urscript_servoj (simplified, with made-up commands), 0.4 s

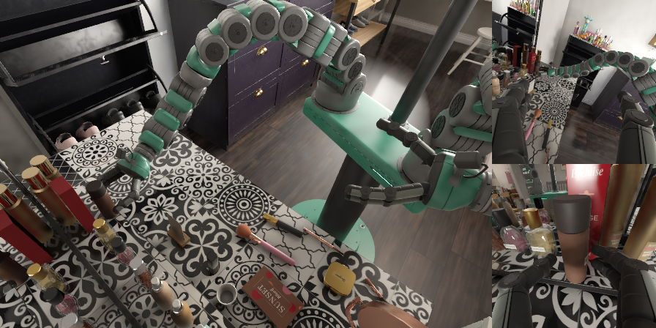R joints -3 21 10 20 114 15 -61, 918 -115 67, 80 53 -29, 55 -83 0, 51, tips 0 -35 145, 12 34 147, -12 34 147. L joints 42 4 27 32 25 22 -10, 461 233 347, 45 -88 -15, -82 -48 32, 126, tips 0 75 145, 12 -74 147, -12 -74 147. Camera 816 410 676, -35 -58 -73, -88 48 4
right: servoj([-0.0531, 0.3620, 0.1701, 0.3549, 1.9919, 0.2682, -1.0725])
right: rq_move(151)
right: set_thumb([0.000, -0.035, 0.145])
right: set_index([0.012, 0.034, 0.147])
right: set_middle([-0.012, 0.034, 0.147])
left: servoj([0.7392, 0.0625, 0.4763, 0.5612, 0.4381, 0.3925, -0.1748])
left: rq_move(0)
left: set_thumb([0.000, 0.075, 0.145])
left: set_index([0.012, -0.074, 0.147])
left: set_middle([-0.012, -0.074, 0.147])

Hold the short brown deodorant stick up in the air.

right: rq_move(173)
right: set_thumb([0.000, -0.030, 0.145])
right: set_index([0.012, 0.029, 0.147])
right: set_middle([-0.012, 0.029, 0.147])
